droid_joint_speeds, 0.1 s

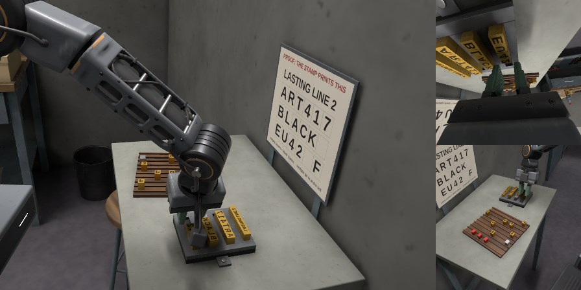R joints 2 34 95 26 60 -121, 530 53 918, -10 38 -92, -97 -23 1, 23. Torso joints 477. Camera 512 -533 1369, 9 89 -45, 99 -6 8

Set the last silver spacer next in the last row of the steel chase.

[-0.29, -0.26, 0.29, -0.08, -0.34, 0.96, 0.76, 0.000]
